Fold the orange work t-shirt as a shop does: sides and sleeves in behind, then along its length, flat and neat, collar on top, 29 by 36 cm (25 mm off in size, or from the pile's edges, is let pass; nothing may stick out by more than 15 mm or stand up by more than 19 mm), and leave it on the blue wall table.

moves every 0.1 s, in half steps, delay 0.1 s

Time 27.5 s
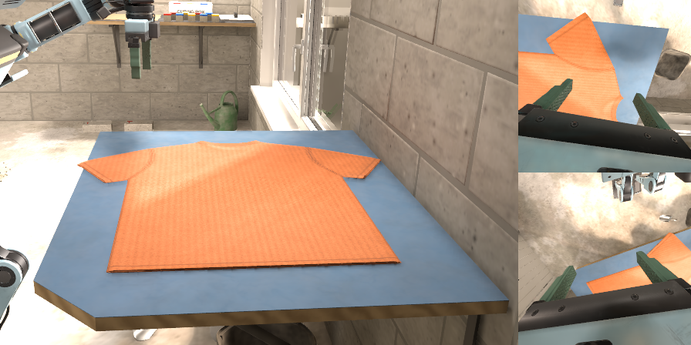C520 R372549517500600499505501600110e307514481 L430575619500600500504500600110e391537683

hold
B500499500
B501496501
B502492502
B503488503
B504485504
B505481505
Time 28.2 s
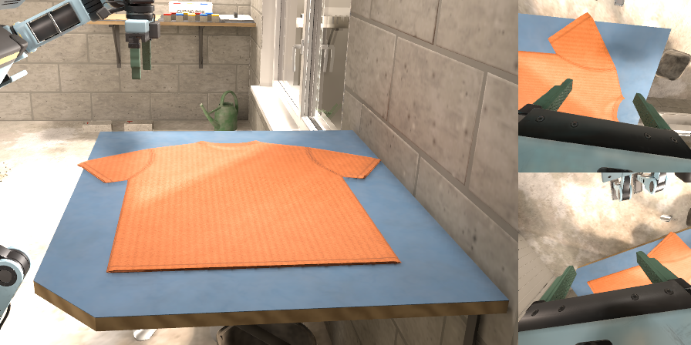C520 R373549515500600499504501600110e308514478 L431575617500600500503500600110e391537680

B506478506
B507475507
B508472508
B508469508
B508467509
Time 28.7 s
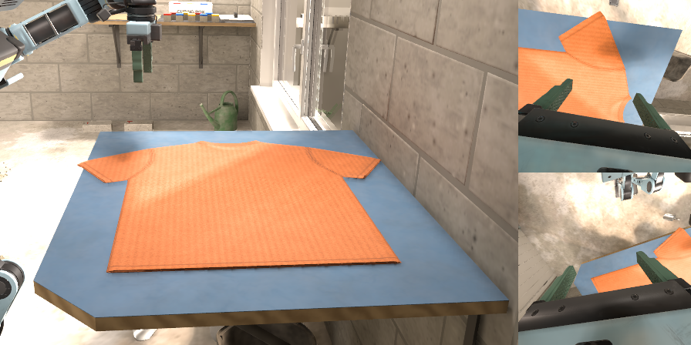C520 R378549504500600499502501600110e314514465 L433575607500600500501500600110e392537670

B509465509
B510464510
B510462510
B510462510
B510461511
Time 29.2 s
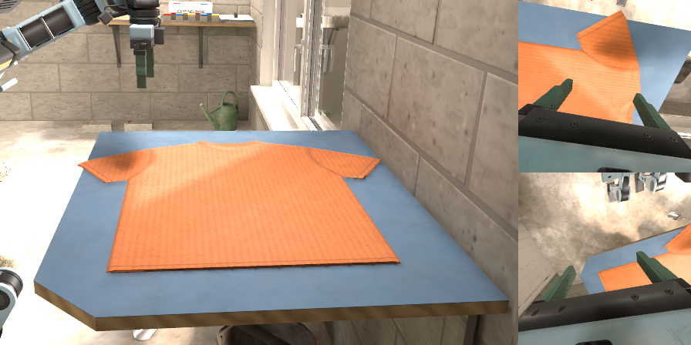C520 R386549488500600499498501600110e323514447 L437575593500600500497500600110e394537654

B511462511
B511462510
B510463510
B509463510
B509464510
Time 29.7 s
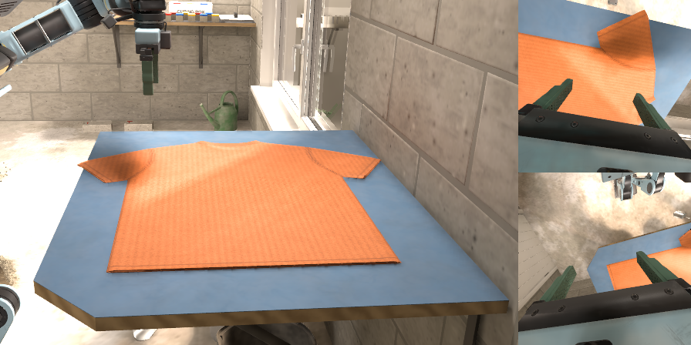C520 R396549470500600499494501600110e334514427 L442575578500600500493500600110e397537637

B509467509
B508470508
B507472507
B507475507
B506477506
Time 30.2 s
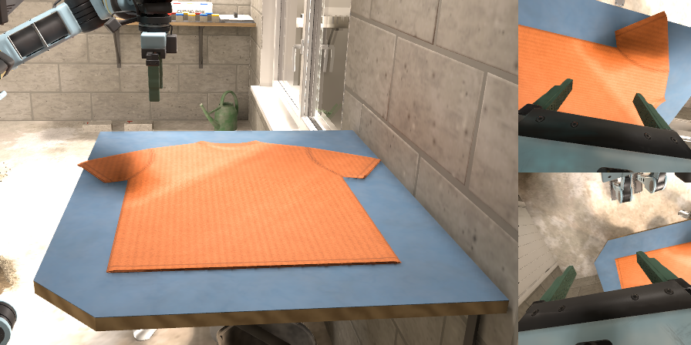C520 R404549456500600499491501600110e344514411 L447575565500600500490500599110e400537623

B505481505
B504484504
B503488503
B502492502
B501496501
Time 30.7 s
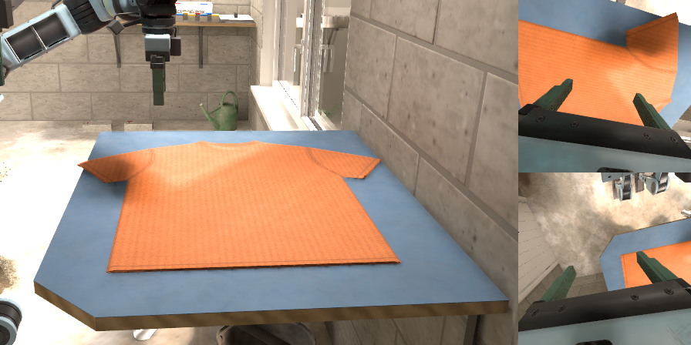C520 R408549448500600499489501599110e350514402 L450575557500600500488500599110e402537615

hold
hold
hold
hold
hold
